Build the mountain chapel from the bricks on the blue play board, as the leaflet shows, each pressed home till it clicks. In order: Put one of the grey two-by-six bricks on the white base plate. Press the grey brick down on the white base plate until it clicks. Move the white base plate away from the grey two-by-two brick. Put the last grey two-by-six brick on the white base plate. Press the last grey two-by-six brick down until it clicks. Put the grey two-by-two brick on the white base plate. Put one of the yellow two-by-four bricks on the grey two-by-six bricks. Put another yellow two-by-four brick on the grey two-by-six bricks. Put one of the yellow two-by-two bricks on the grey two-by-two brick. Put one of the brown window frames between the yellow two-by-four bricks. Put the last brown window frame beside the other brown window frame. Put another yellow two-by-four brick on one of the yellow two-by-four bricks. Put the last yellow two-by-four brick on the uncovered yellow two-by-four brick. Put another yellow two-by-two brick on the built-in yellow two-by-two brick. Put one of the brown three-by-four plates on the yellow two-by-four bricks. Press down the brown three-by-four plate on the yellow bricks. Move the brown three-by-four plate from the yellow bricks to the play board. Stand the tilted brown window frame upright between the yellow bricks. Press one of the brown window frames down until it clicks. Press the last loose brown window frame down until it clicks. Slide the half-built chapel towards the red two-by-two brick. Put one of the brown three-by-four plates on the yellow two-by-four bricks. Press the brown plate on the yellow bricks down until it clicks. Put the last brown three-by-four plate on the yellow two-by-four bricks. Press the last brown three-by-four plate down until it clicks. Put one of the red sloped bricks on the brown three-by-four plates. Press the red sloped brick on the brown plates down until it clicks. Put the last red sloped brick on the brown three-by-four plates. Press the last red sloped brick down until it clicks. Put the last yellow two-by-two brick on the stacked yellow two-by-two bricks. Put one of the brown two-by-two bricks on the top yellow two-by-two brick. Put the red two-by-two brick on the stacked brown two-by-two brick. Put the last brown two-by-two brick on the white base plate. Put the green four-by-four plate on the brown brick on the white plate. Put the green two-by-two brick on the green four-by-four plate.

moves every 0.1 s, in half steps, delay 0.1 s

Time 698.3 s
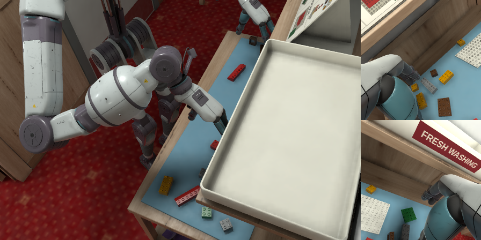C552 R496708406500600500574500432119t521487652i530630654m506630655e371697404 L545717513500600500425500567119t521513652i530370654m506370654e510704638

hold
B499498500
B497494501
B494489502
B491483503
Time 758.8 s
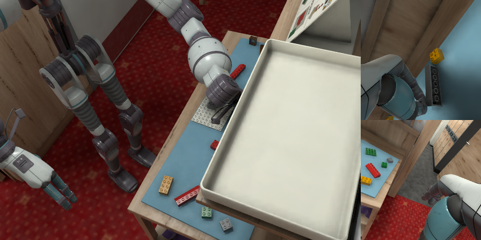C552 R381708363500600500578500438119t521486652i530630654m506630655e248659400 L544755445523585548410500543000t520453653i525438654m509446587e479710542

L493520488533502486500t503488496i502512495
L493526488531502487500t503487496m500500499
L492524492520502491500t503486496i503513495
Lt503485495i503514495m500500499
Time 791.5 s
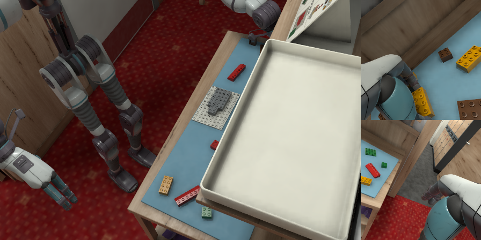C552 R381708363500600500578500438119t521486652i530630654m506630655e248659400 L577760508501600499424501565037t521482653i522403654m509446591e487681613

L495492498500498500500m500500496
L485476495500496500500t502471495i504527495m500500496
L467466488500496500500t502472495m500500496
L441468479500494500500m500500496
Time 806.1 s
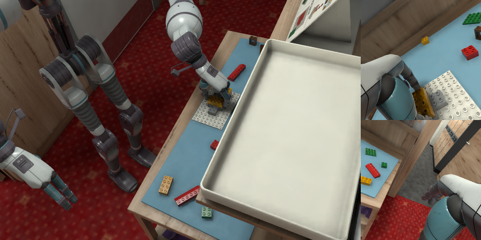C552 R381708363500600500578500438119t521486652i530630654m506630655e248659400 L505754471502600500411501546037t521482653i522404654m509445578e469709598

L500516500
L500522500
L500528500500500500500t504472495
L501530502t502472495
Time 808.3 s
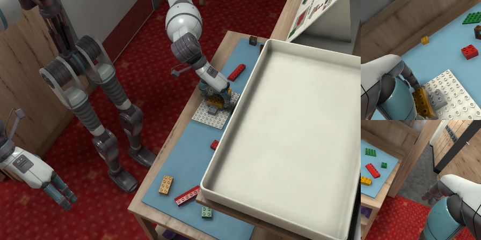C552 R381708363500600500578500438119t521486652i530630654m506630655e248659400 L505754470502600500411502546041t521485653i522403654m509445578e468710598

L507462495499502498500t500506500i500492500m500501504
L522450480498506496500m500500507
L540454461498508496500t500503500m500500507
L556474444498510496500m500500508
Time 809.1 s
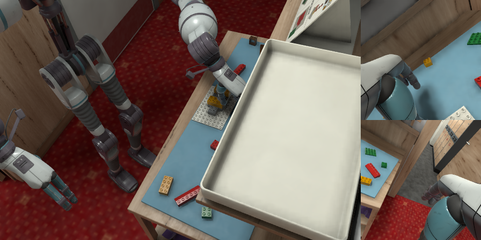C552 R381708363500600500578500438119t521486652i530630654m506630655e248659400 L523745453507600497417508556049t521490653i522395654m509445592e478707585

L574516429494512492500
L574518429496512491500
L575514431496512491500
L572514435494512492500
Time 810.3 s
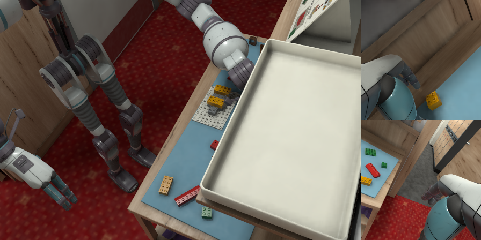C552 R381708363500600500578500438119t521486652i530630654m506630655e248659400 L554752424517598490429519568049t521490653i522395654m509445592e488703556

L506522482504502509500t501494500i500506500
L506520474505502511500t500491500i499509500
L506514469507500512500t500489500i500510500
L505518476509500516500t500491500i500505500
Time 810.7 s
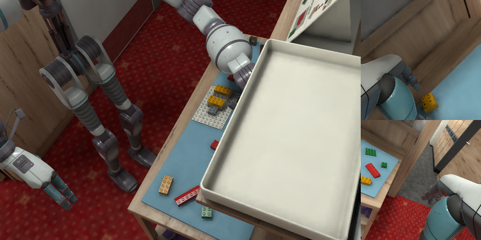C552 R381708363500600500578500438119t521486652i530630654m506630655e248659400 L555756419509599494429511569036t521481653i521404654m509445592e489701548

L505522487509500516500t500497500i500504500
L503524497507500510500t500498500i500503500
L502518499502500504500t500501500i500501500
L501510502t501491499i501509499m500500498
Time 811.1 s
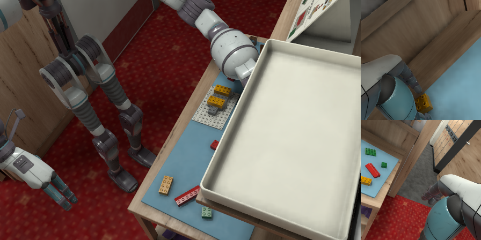C552 R381708363500600500578500438119t521486652i530630654m506630655e248659400 L556761418501600499428502570030t521477653i522408654m509445592e490700542

Lt500499500i500501500m500500501
Lt501493499i501506499m500501500
Lt499503501i499497501m500500501
Lt500501501i500499501
Lt499498501i500502501
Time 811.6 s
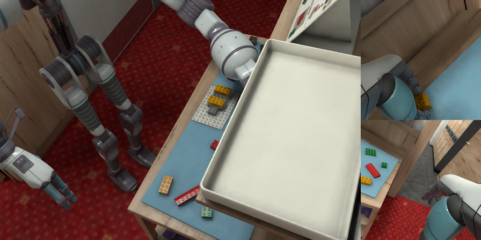C552 R381708363500600500578500438119t521486652i530630654m506630655e248659400 L555761418501600498428502570024t522473653i522411654m509446592e490700543

Lt500495500i501505500
Lt500494500i501506500
Lt500494500i500505500
Lt500495500i500505500
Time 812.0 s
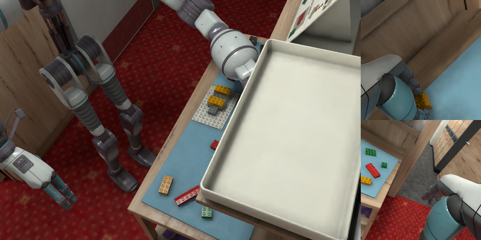C552 R381708363500600500578500438119t521486652i530630654m506630655e248659400 L555761418501600498428502570018t522469654i523416655m509446592e490700543

Lt500495500i501505500
Lt500496499i501504499
Lt501489497i502511497m500500497
Lt501482494i502518494m500501496
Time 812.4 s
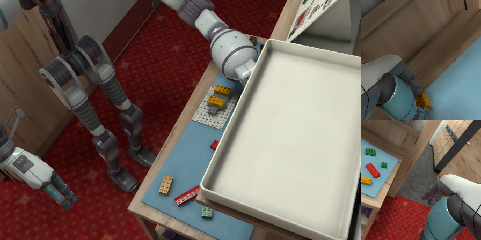C552 R381708363500600500578500438119t521486652i530630654m506630655e248659400 L555761418501600498428502570014t522466654i523418655m509446592e490700543

L498498501t502480494i503519494
L490486507498498494500t502480494i503520494m500500496
L477474518494494492500m500500496
L455478537496492495500m500500496
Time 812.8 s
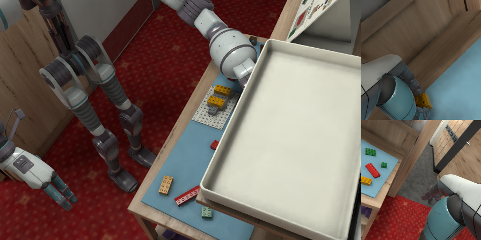C552 R381708363500600500578500438119t521486652i530630654m506630655e248659400 L554759419504600497427505569012t521465653i524419654m509446587e489701544

L438484552499490498500m500500496
L424492561501490502500e481520573
L419494565502490506500m500500496
L417494566504492505500
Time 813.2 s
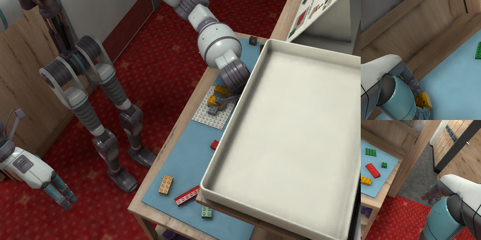C552 R381708363500600500578500438119t521486652i530630654m506630655e248659400 L538755432505600496422506562012t521465653i523419654m509446582e484706562

L415494566504490505500
L416490568504490505500m500499498
L418486567504490505500e477506564
L419482565502490504500e478502561
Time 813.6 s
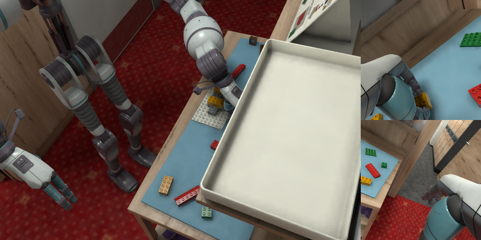C552 R381708363500600500578500438119t521486652i530630654m506630655e248659400 L522753444503600497418504558012t521465653i523419654m509445579e479709573

L419480565502488504500e476504556
L424486561503488503500
L435490551503490501500
L453500537503492501500
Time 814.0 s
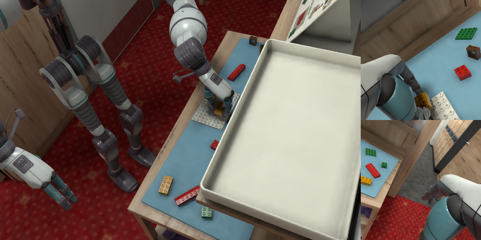C552 R381708363500600500578500438119t521486652i530630654m506630655e248659400 L505749457502600497414503551013t521465653i523419654m509445579e474710586

L471508523503494501500
L485508511503496501500
L495504504
hold
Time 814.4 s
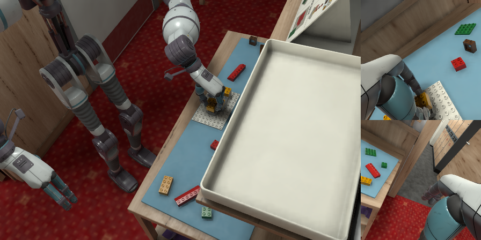C552 R381708363500600500578500438119t521486652i530630654m506630655e248659400 L500750462502600498412503547013t521465653i523419654m509445579e470712590

hold
L502504504500498500500
L500510506500496500500
L501512508502494499500
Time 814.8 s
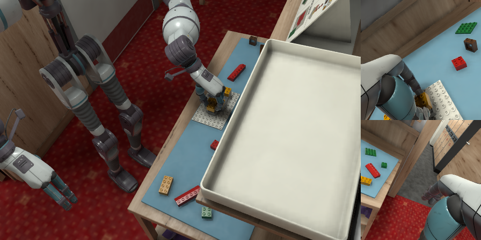C552 R381708363500600500578500438119t521486652i530630654m506630655e248659400 L500751462502600498411503546013t521465653i523419654m509445579e469712591

L503510507
L502508506499498498500t504480495m500499500
L502508504
L500508500
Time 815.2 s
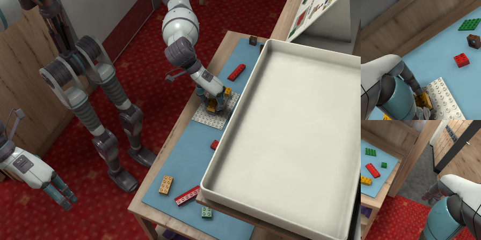C552 R381708363500600500578500438119t521486652i530630654m506630655e248659400 L500753464503600499410503544013t522465653i523419654m509444579e468713592

L500508500
hold
hold
L501504502501502502500
L502504504499506503500
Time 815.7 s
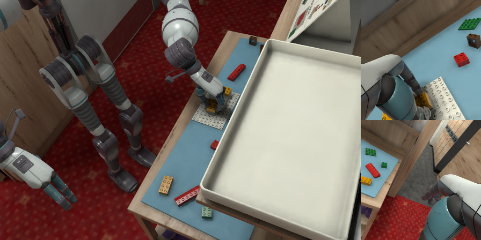C552 R381708363500600500578500438119t521486652i530630654m506630655e248659400 L500754464503600498410504544013t523465653i523419654m509444579e468713592

hold
L502504504
L501504502
L500506500
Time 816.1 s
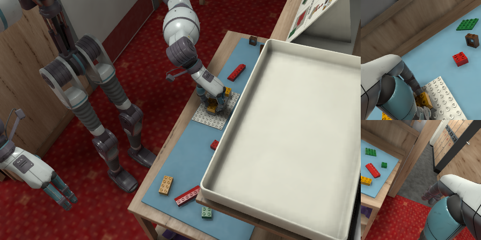C552 R381708363500600500578500438119t521486652i530630654m506630655e248659400 L501754464502600498411503546013t523465653i523419654m509444579e468712593

L500512500e504498498
L500516500
L500522500
L500522500t502480494
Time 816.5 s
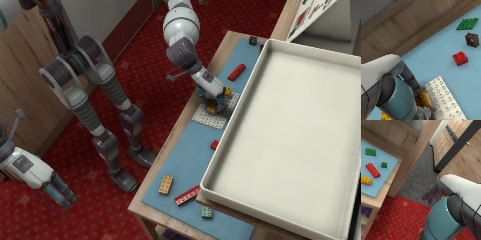C552 R381708363500600500578500438119t521486652i530630654m506630655e248659400 L501755464502600498411503546013t523465653i523419654m509444579e469711593

Lt501480494
L500520500503500501500
L500516500
L501510502
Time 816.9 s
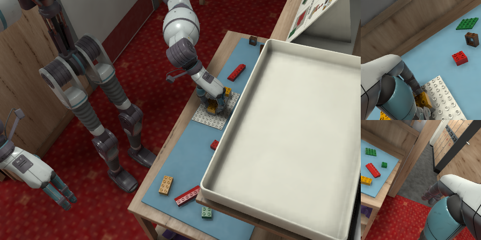C552 R381709363500600500578500438119t521486652i530630654m506630655e248659400 L501755464502600498411503546013t522465653i523419654m509444579e469712593

L501506502
L500504500
hold
hold
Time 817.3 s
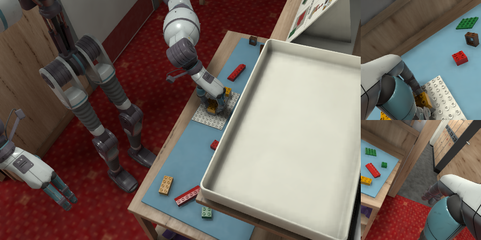C552 R381708363500600500578500438119t521486652i530630654m506630655e248659400 L501755464502600498411503546013t522465653i523419654m509444579e469712593

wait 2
L501500502t501485496i502515496
L501498502t500495499i501505499
L500496500t500501500i500499500
L500494500
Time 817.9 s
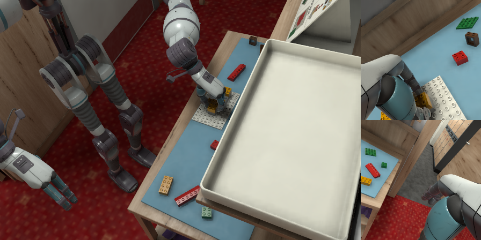C552 R381708363500600500578500438119t521486652i530630654m506630655e248659400 L501755464502600499411503546015t522467653i523418655m509444579e469712593

L500492500
L499488498t500501500i500500499
L496478491500498500500t500503500i499498500
L494468476500494500500t500507500i499493500m500501504
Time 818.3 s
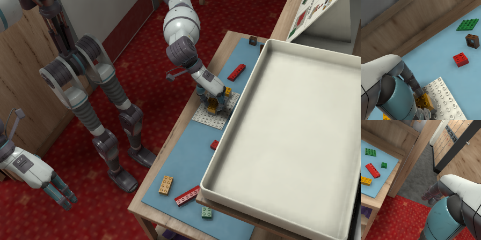C552 R381708363500600500578500438119t521486652i530630654m506630655e248659400 L500751463502600498411503546017t522468653i523417654m509444579e469712592

L490470450501492502500t500507500i499492500m500500507
L483480423501490502500m500500507e501528404
L481488404502488499500i500498500m500500508e496530382
L483494394502488499500t500501500m500501506e490528374
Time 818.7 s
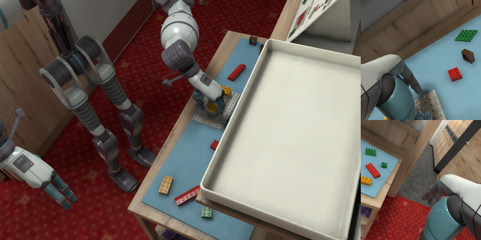C552 R381708363500600500578500438119t521486652i530630654m506630655e248659400 L498747451501600498408502540027t522475653i522409654m509445586e470715580

L486496391502488499500m500501505e487520373
L490496394500488500500m500500503e487512377
L494496398499488498500e486504384
L497498406499488498500e486498395
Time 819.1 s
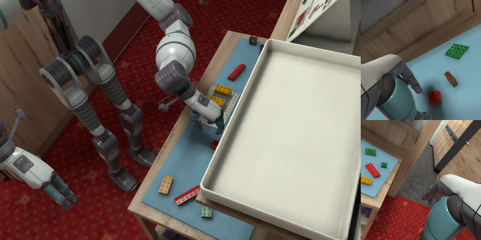C552 R381708363500600500578500438119t521486652i530630654m506630655e248659400 L496746428501600499405501531027t522475653i522409654m509446592e467720552

L499500420500490500500
L499502442500492500500
L498504470
hold
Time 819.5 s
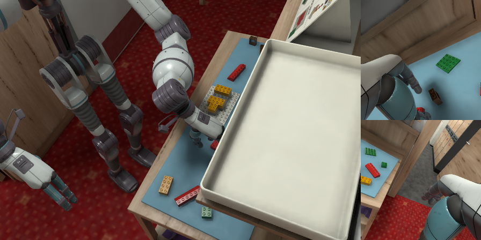C552 R381708363500600500578500438119t521486652i530630654m506630655e248659400 L495746413501600500403501525027t522475653i522409654m509445592e464719533

L501500502
hold
L502502499
L510510487499498498500
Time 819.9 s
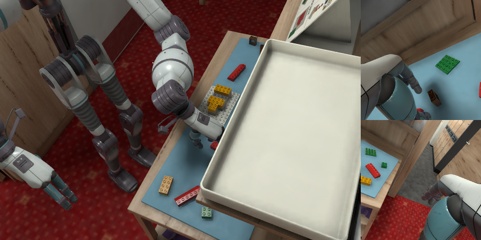C552 R381708363500600500578500438119t521486652i530630654m506630655e248659400 L495746413501600500403502525027t522475653i522409654m509445592e464719532

L520520476
L523530473
L522534475
L513534486
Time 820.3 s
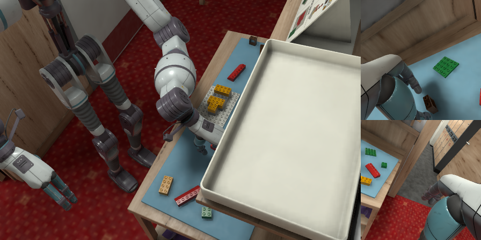C552 R381708363500600500578500438119t521486652i530630654m506630655e248659400 L500752407502600500403502524027t522475653i522409654m509445592e464718528

L505528496
L498516501
hold
L500500500
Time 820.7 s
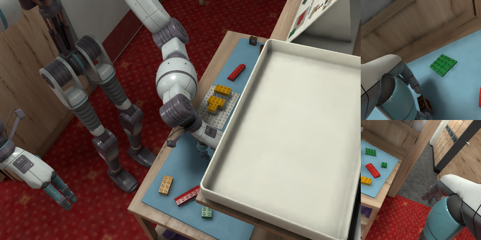C552 R381708363500600500578500438119t521486652i530630654m506630655e248659400 L500755407502600499403502524027t522475653i522409654m509445592e463719528

hold
Lt500499500
Lt500495500i500504500
hold
Li500504500
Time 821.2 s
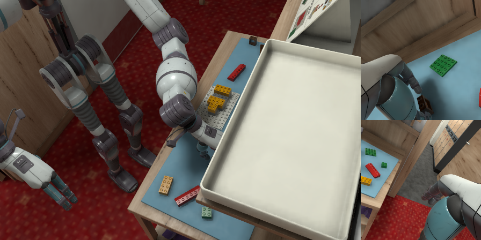C552 R381708363500600500578500438119t521486652i530630654m506630655e248659400 L500756407502600499403502524026t522474653i522410654m509445592e463719528

Lt499497500i500504500
Lt499497500i500504500
Lt500497500i501504500
Lt500496500i500504500
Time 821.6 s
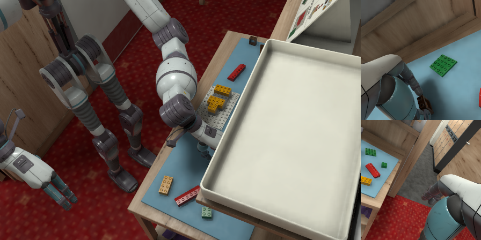C552 R381708363500600500578500438119t521486652i530630654m506630655e248659400 L500755407502600499403502524018t521469653i523416655m509445592e463719528

Lt500496500i500504500
Lt501500500i499500500
Lt501493498i501507498m500500499
Lt501486496i502514496m500501496
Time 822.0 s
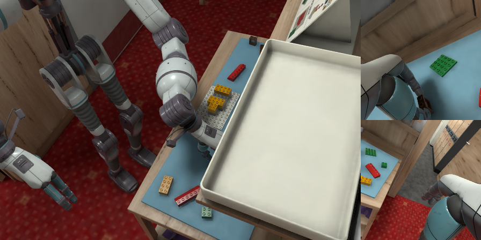C552 R381708363500600500578500438119t521486652i530630654m506630655e248659400 L500755407502600499403502524015t522467653i523418655m509445592e463719528

L500498500t501481495i503518495
L502480504500508500500m500500496e518492512
L502462510500518500500t502482495i503518495m500500496
L506456524500530500500m500500496
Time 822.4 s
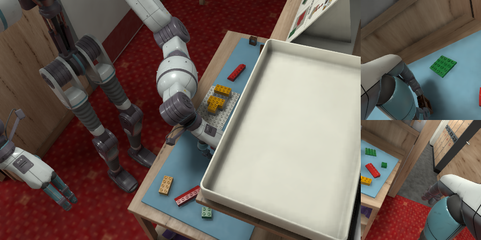C552 R381708363500600500578500438119t521486652i530630654m506630655e248659400 L501753407503600499404503528013t521465653i523419654m509446588e464718529

L505466537501536502500m500500496
L509474546501538502500
L510480550499540503500m500500496
L510486554499540503500e544476588
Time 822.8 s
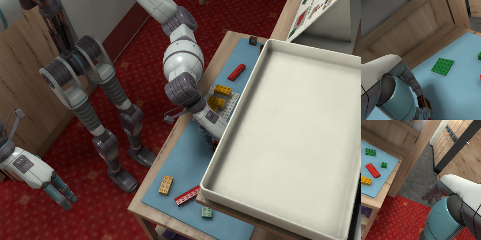C552 R381708363500600500578500438119t521486652i530630654m506630655e248659400 L502745415503600499415503552012t521465653i523419654m509446583e472716541

L511490556501540502500m500500497
L512492558501540502500m500499498
L512492560499540503500
L513492562499540503500
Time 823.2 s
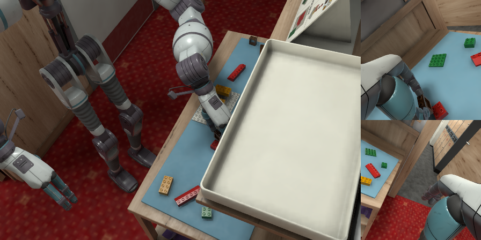C552 R381708363500600500578500438119t521486652i530630654m506630655e248659400 L504743429502600499437502577013t521465653i523419654m509445579e482708564

L512494560499538503500
L512494560499538503500
L512494560500540504500
L512492558500540504500
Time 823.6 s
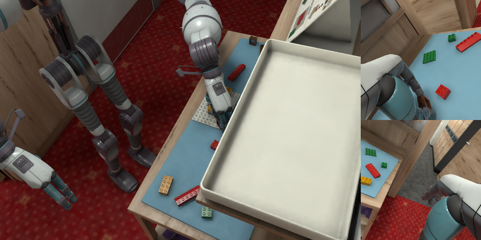C552 R381708363500600500578500438119t521486652i530630654m506630655e248659400 L506742440502600499458502591013t521465653i523419654m509445579e487701576

L512492558499540503500
L512492560499540503500
L514492559499540503500
L513492557501538502500
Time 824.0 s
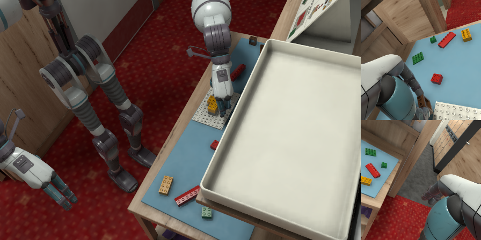C552 R381708363500600500578500438119t521486652i530630654m506630655e248659400 L509740452501600498487502599013t521465653i523419654m509445579e492690591

L512492558501538502500
L511494556500540504500
L512496554500540504500
L511502552501540502500
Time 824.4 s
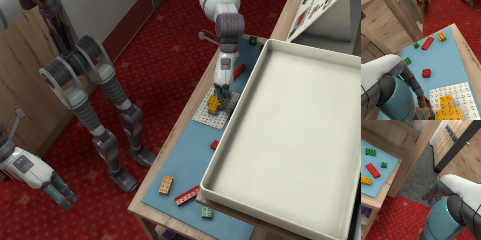C552 R381708363500600500578500438119t521486652i530630654m506630655e248659400 L511738464500600498516502599013t521465653i523419654m509445579e495680600

L509506548501538502500
L507514536501534502500
L506520526501530502500t503482496m500499499
L503516512501518502500
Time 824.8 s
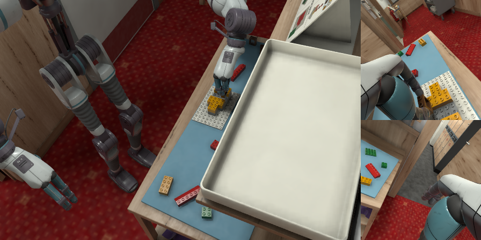C552 R381708363500600500578500438119t521486652i530630654m506630655e248659400 L513741474500600498544502590013t521465653i523419654m509444579e496676603

L502506504
hold
hold
L501504502500498500500
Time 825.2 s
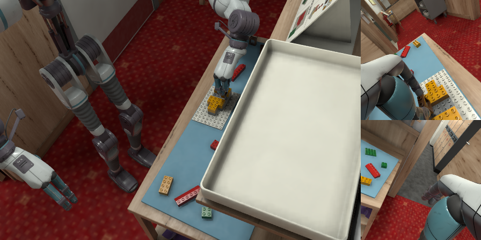C552 R381708363500600500578500438119t521486652i530630654m506630655e248659400 L513741474499600498546502589013t521465653i523419654m509444578e496676603

L502508504498496501500
L502510506
L503510507498498501500
L503508503498498501500
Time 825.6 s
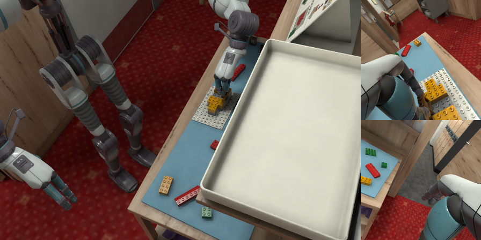C552 R381708363500600500578500438119t521486652i530630654m506630655e248659400 L513743475499600497544503590013t521465653i523419654m509444578e495677604

L500506500
L499506498
L500506500
hold
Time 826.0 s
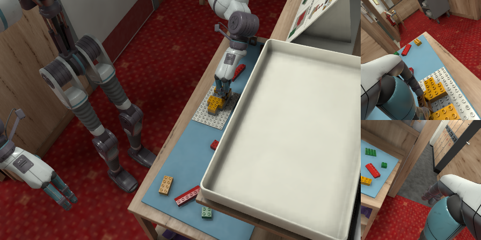C552 R381708363500600500578500438119t521486652i530630654m506630655e248659400 L514744475498600496544504590013t521465653i523419654m509444578e495677605

L500502500
hold
hold
L500506500499500498500
L500512500
